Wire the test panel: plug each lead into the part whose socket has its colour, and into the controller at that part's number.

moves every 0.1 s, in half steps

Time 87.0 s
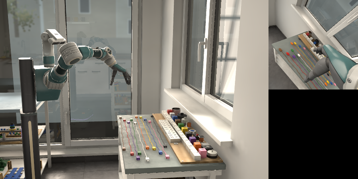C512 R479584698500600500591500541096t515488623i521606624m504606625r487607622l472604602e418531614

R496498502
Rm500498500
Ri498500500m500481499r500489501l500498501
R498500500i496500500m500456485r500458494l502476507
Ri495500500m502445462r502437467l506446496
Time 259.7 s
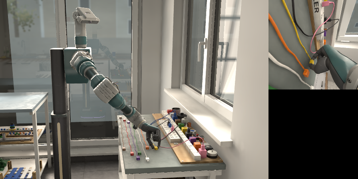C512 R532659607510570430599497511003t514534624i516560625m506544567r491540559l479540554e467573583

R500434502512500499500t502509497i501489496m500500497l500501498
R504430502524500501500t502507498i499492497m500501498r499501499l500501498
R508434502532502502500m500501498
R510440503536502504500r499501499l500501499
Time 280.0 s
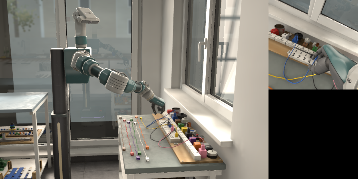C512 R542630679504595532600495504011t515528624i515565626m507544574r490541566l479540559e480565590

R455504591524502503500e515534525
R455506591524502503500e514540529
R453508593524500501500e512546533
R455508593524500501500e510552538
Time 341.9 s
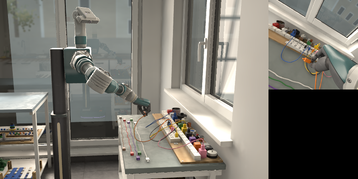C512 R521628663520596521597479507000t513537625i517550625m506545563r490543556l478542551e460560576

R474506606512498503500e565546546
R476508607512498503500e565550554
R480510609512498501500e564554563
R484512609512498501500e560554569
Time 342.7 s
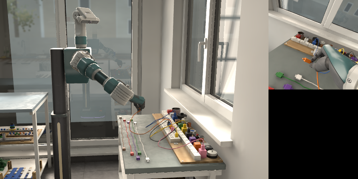C512 R514634710515591538598481506000t513537625i517550625m506545563r490543556l478542551e485583606

R494520607508498502500e529544591
R496526606506498502500e523544593
R500532606e517540597
R502538602502500500500e509536598
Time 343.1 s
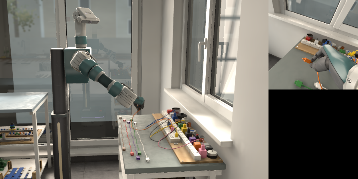C512 R514639730513590541598482507000t513537625i517550625m506545563r490543556l478542551e491592627

R503550590e501534588
R504558576e494532574
R505558550e489526551
R503550524e487520527
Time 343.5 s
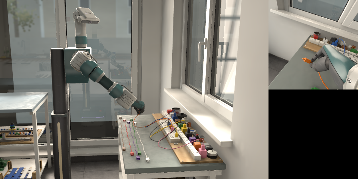C512 R515651746513590541598483507000t513537625i517550625m506545563r490543556l478542551e490599643

R500540506e488514509
R498528498
R498522496
R498522494
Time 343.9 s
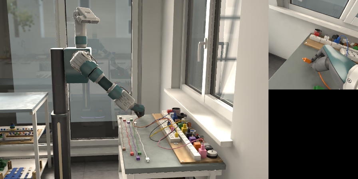C512 R515658746513590541598483506000t513537625i517550625m506545563r490543556l478542551e487601644

R500514496
Rt503514496
Rt502508498i501494498m500499502r500499501l501499501
Rt502498499i499506500m500500506r500498506l500499503
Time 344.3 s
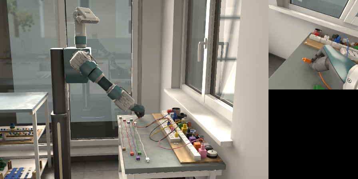C512 R515659746513590542598482506000t513538625i517550625m506544564r490542557l478541552e487602644

Rt502492499i498514500m500499510r500499506l501497506
Rt501490500i498515500m500499509r500499504l501498506
Rt500489501r500500502
R496504502t499488501i499504500r500500502
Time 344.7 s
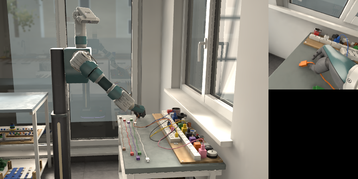C512 R516660745514590541598482506005t516534623i515565625m506543574r490541563l479539558e487602644

Rt499488502i500501500r500500502l500500502
R494502500t498488502r500500502
R496492496510500505500t498489502l500500501
R499482490521498511500t498490502r500499501
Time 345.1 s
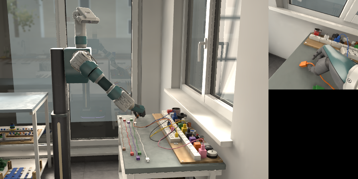C512 R516658745511588546599485506016t515524625i515565625m506543574r490541565l479539560e487602642

R503480482527498515500t498495501r500499501e497490446
R503482478529498516500t500504500e495490442
R502486472529498516500t500507499e489494441
R502490472525498515500
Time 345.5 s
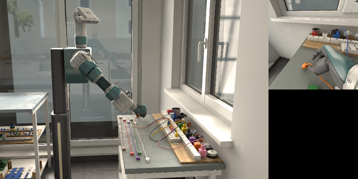C512 R516654740501578563600495505013t515526625i515565625m506543574r490540566l479539560e485600631

R501494482514498507500
hold
Rt500501500
hold
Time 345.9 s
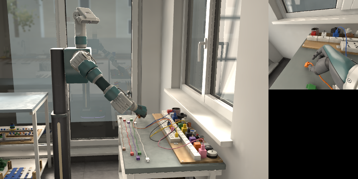C512 R516654739499575566600497505011t515528624i515565625m506543574r490540566l479539560e484600626

hold
hold
R500500500
R502502498
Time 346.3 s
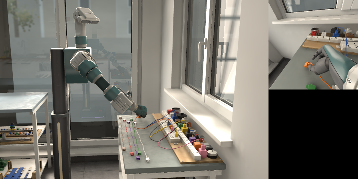C512 R516654739499575566600497505011t515528624i515565625m506543574r490540566l479539560e484600626

R502502498
hold
hold
R492498508486496499500
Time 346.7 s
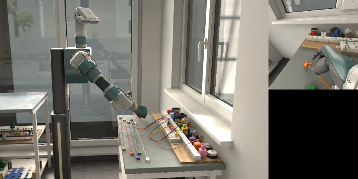C512 R517654738499576565600497506011t515528624i515565625m506543574r490540566l479539560e484600626

R489498515472494498500
R489500521466492496500
R491506519464492496500e537470552
R493510516470492496500e531474548
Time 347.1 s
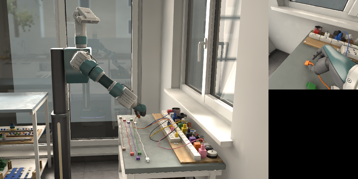C512 R515655741498589545599496512011t515528624i515565625m506543574r490540566l479539560e491595635

R495512514478494497500
R496508508488498499500
R498502504
hold
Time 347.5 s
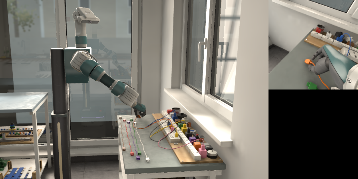C512 R515657742498592539599497514011t515528624i515565625m506543574r490540566l479539560e493593640

hold
Rt500502500i500498500
Rt500505500i500495500
Rt500502500i500498500
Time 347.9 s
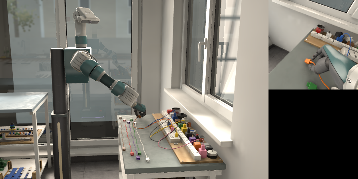C512 R515657743498592539599497514008t515530624i515563625m506543574r490540566l479539560e493593640

Rt501504499i501496499m500500499l500500499
Rt500501500i500499500m500501500l501500500
Rt500503499i500497499
Rt501507498i501493498m500500498r500500498l500501498
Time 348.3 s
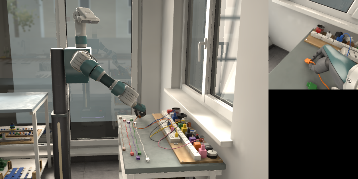C512 R515657743498592539599497514005t515533624i516561625m506544574r490540566l479539560e493593640

Rt501509497i502490497m500500497r500500497l500500497
Rt500504499i500496499m500500497
Rt500501500i500499500m500500497r500500497l501500498
Rt500498501i500502501m500500497r500500497l501501498
